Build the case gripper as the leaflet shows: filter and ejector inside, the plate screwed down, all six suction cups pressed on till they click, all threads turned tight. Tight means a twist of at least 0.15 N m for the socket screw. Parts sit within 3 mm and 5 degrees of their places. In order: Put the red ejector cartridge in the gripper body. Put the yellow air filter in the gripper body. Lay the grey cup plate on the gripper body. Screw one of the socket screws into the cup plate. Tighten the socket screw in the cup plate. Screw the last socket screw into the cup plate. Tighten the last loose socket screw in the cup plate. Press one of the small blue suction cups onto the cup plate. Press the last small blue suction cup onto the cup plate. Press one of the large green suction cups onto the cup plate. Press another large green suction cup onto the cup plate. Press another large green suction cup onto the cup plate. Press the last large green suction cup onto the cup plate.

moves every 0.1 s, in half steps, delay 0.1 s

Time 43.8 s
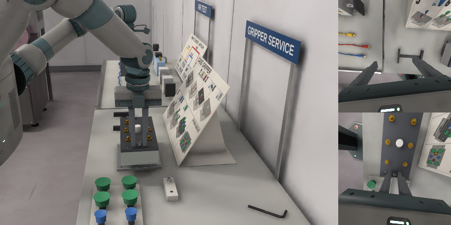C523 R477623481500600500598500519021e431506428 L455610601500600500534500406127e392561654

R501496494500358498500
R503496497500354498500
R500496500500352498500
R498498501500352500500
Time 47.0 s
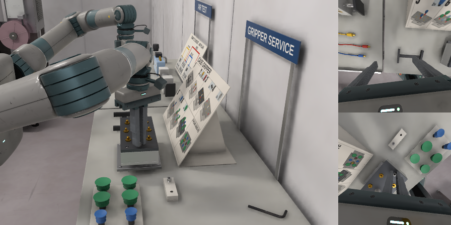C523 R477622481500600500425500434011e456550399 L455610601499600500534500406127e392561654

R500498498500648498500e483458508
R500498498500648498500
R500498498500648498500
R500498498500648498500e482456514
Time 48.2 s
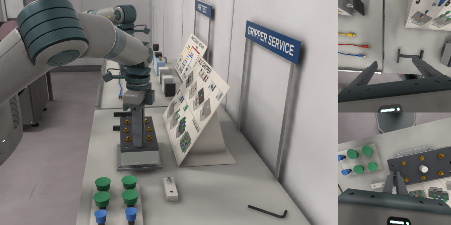C523 R477622481500600501532500595010e446528405 L455610601499600500534500406127e392561654

R500498498500648500500e467444547
R500498498498648500500
R500498498498642500500
R501498496498602500500
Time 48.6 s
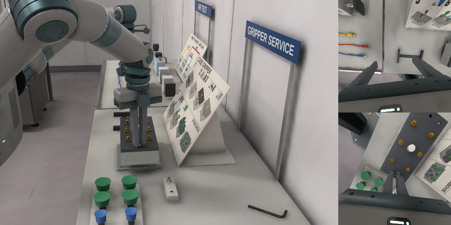C523 R477622481500600501592500540010e441519412 L455610601499600500534500406127e392561654

R501498496500558498500
hold
hold
hold
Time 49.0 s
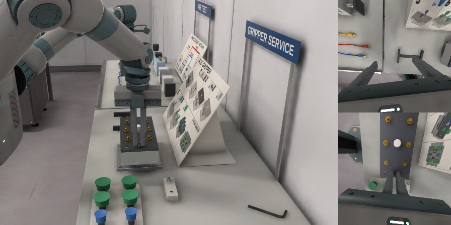C523 R477622481500600501600500506010e437514417 L455610601499600500534500406127e392561654

hold
R499498498500500500500
hold
hold
hold
R499498498500500500500
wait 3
R499498498498452500511
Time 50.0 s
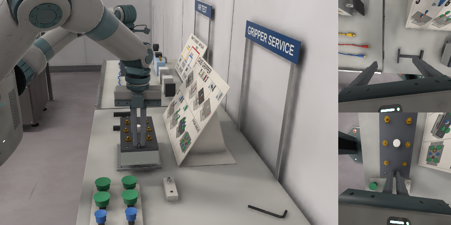C523 R477622481500600501600500505010e437514417 L455610601500600500534500406127e392561654

R499498498499408498500e540556454
R499498498499374498500
R499500496500364500500
R501500496500362500500
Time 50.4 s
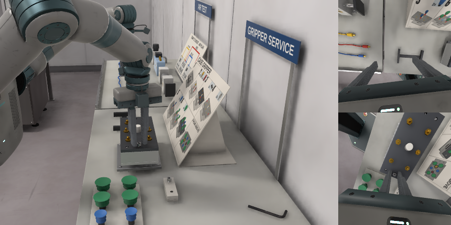C523 R477622481501600500586500551021e441520412 L455610601500600500534500406127e392561654

R498498500500360500500
R498498500500360500500
R499498498500360500500e527552476
R499500498500360500500
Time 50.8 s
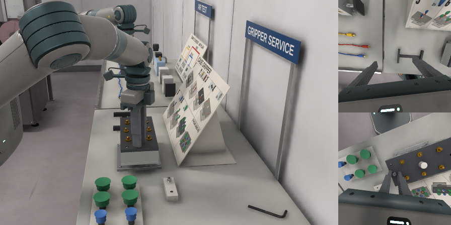C523 R477622481500600500525500597021e447529405 L455610601500600500534500406127e392561654

R499500498500360500500
R497498497500360500500e522546485
R499498498500362500500
R499498498500362500500
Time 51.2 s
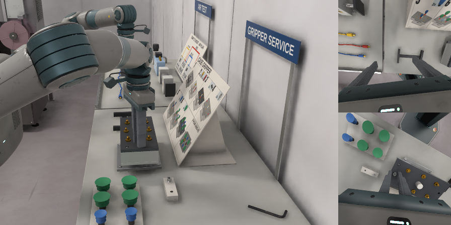C523 R477622481500600500448500586021e451537402 L455610601500600500534500406127e392561654

R499500498500360500500e521544491
R499498498500360500500
R499498498500360500500
R496498499500360500500
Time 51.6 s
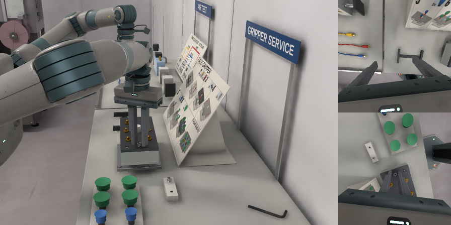C523 R478622481500600500403500524021e454544399 L455610601500600500534500406127e392561654

R498500500500360500500e516538496
R498500500500360500500
R499500498498360500500
R499498498500360500500
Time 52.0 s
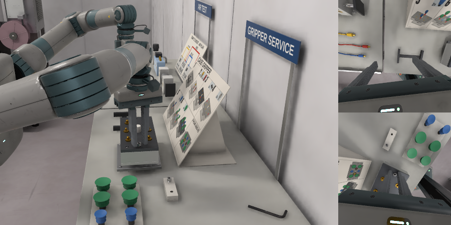C523 R478622481500600500415500448021e456550398 L455610601499600500534500406127e392561654

R497498497500362500500e513536499
R499498498500364500500e508524500
R499498498500364500500e506516501
R498498500498364500500
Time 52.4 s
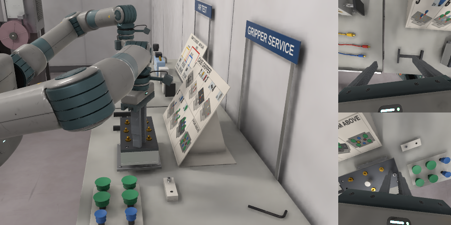C523 R478622481500600500476500403021e458556398 L455610601499600500534500406127e392561654

R496498499498362500500e509522504
R497500497500362500500
R499498498500366500500
R499500498500400500500
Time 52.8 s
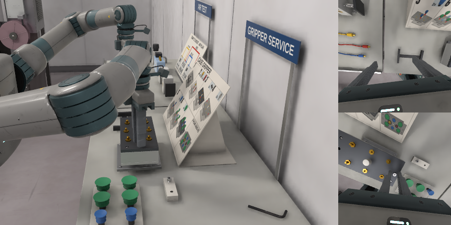C523 R477622481500600500551500414021e459559398 L455610601500600500534500406127e392561654

R499498498500446498478
R497498497500518500500e498490501
R497498497500580500500
R499498498500624500500
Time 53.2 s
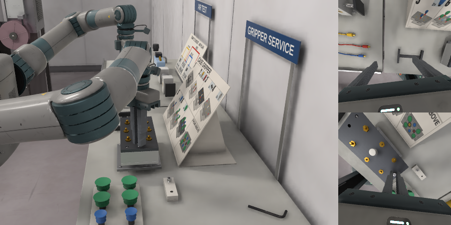C523 R477622481500600500570500429011e460562398 L455610601499600500534500406127e392561654

R499498498500642500500e491468504
R499498498500648500500
R499498498500648500500
R499498498500648500500e489466503
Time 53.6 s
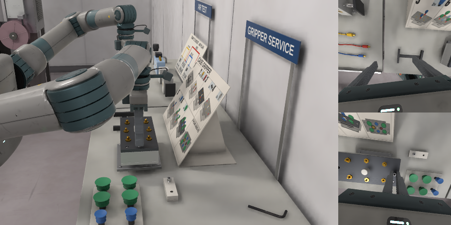C523 R477622481500600500510500401010e459557398 L455610601499600500534500406127e392561654

R499498498500648500500
R499498498500648500500
R498498500500648498500e487464503
R498498500500648498500
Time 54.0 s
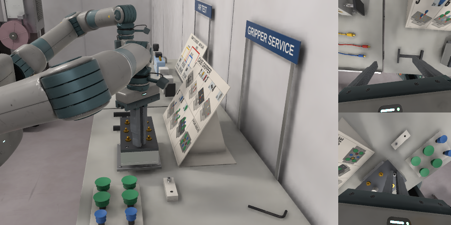C523 R477622481500600500433500426010e457551398 L455610601500600500534500406127e392561654

R498498500500648498500e485458509
R498498500502648499500
R500498500502648499500e483456512
R500498500502648499500
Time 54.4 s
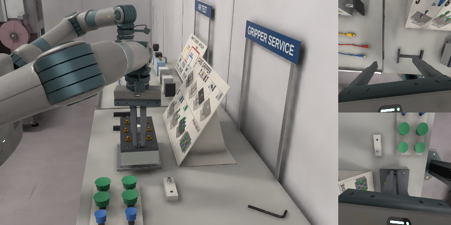C523 R477622481500600500400500500010e454545399 L455610601499600500534500406127e392561654

R500498500500648498500
R500498500500648498500e481456518
R500498498500648498500
R500498498500648498500e478450523
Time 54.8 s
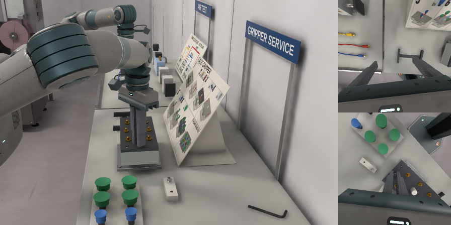C523 R477622481500600500441500580010e451538401 L455610601499600500534500406127e392561654

R500498498500648498500
R500498498500648498500e474448531
R500498498500648498500
R500498498500648498500e470446538
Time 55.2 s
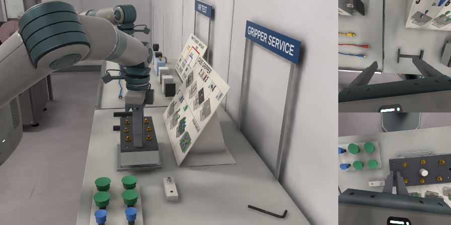C523 R477622481500600500520500598010e447530405 L455610601499600500534500406127e392561654

R500498498500648500500
R501498496500646500500
R501498496500646500500e466444553
R501498496500648500500
